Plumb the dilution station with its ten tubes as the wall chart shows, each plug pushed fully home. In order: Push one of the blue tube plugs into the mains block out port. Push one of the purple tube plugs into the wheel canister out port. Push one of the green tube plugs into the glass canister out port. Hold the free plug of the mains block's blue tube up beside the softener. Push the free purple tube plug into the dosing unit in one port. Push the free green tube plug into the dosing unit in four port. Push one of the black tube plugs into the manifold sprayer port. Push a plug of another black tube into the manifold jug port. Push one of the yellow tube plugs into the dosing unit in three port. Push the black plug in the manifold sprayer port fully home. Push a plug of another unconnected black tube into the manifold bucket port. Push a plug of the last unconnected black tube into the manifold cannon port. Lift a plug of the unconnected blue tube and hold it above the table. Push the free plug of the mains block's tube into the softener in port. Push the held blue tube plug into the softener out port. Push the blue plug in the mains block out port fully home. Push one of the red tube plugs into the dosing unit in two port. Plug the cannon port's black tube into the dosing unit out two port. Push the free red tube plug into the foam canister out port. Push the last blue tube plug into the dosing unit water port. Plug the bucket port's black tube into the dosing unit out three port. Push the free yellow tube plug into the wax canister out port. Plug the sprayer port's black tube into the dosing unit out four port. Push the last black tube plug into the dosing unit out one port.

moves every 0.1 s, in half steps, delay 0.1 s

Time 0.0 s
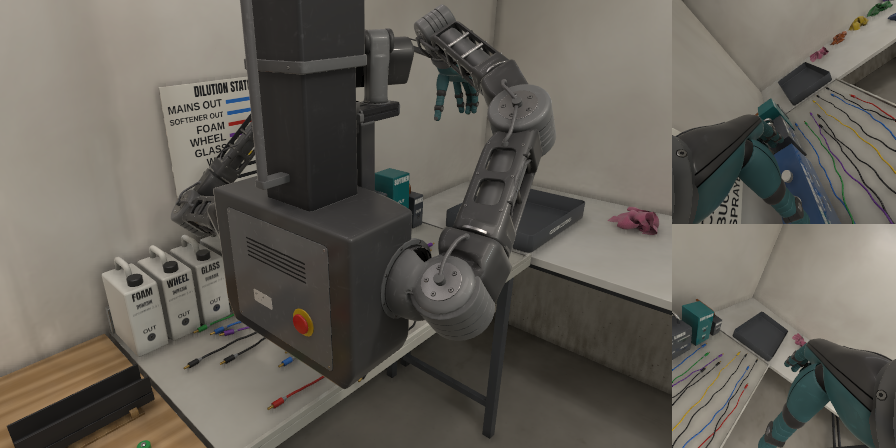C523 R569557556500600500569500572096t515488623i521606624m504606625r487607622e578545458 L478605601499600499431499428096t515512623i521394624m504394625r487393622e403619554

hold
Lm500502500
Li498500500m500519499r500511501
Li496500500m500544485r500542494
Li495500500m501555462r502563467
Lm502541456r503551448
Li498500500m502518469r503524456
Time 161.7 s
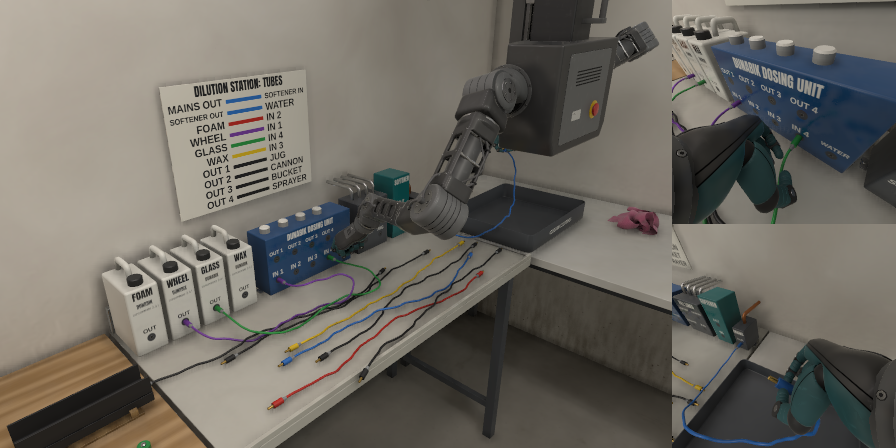C523 R658628718485589456425519564002t520536606i519559607m506546563r490544556e746529687 L507677610513587547597480510010t517471606i517435608m506457574r490460566e554603507

L530500495501540508500
L529504493501538508500
L528506495501538510500
L528512495501536510500
L526516495499532508500
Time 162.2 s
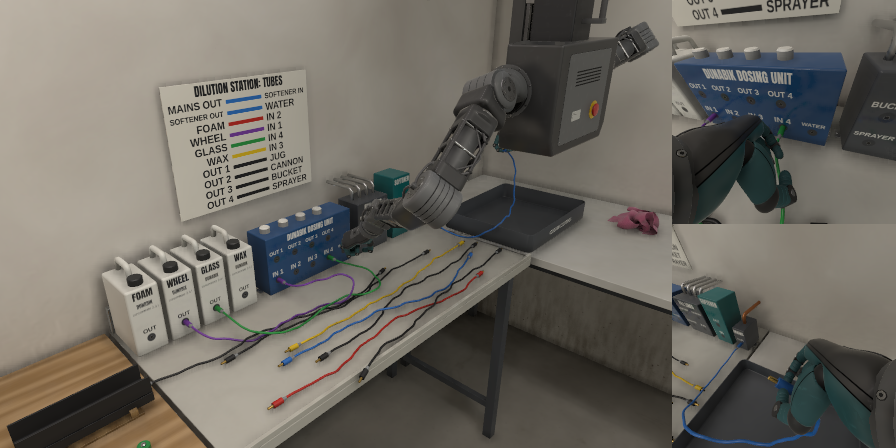C523 R658628718485589456425519564002t520536606i519559607m506546563r490544556e746529687 L515678608521589541596488475010t517471606i517435608m506457574r490460566e550593502

L523522493499530508500
L524524495501532508500
L526528495501532506500
L524528495499532508500
L524528495501530508500
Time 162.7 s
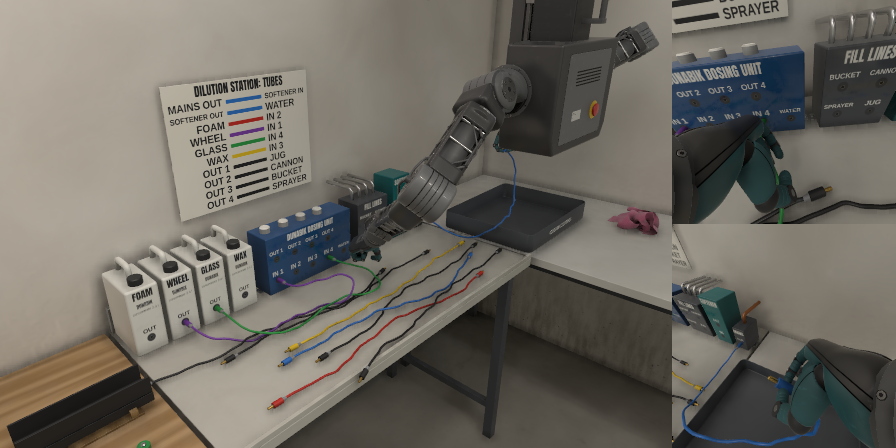C523 R658628718485589456425519564002t520536606i519559607m506546563r490544556e746529687 L522684606526590534585495448010t517471606i517435608m506457574r490460566e546590502

L524528495501530506500
L520522496501524506500
L512514497500516504500
L510510497498508502500
hold
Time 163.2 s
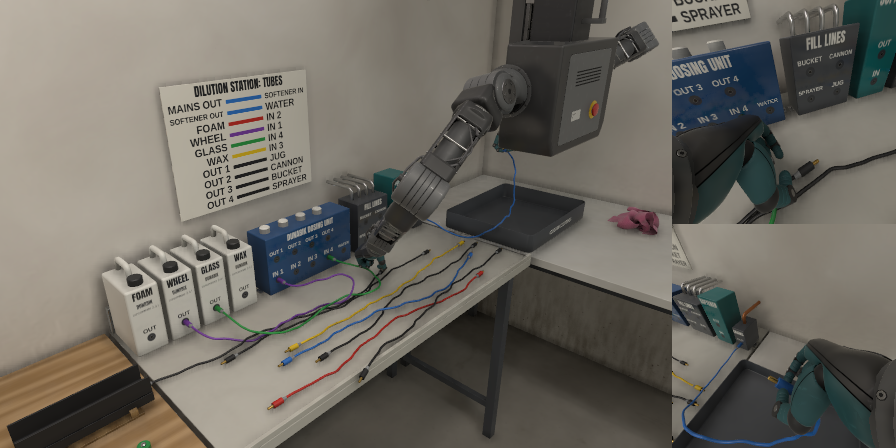C523 R658628718485589456425519564002t520536606i519559607m506546563r490544556e746529687 L528690604528592528571500430010t517471606i517435608m506457574r490460566e544590504

hold
hold
hold
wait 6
Rt501509495i501491496
hold
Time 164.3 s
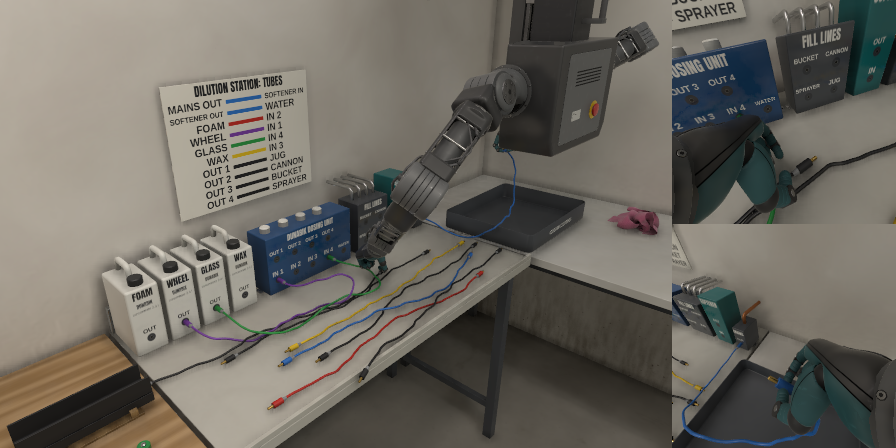C523 R658628718485589456425519564002t520536606i519559607m506546563r490544556e746529687 L528691604528592527570500429010t517471606i517435608m506457574r490460566e543590504

L502502504502498500500
L507504509502492500500
L514510515500482498500
L519514522500472498500
L519518522500468498500e567558505
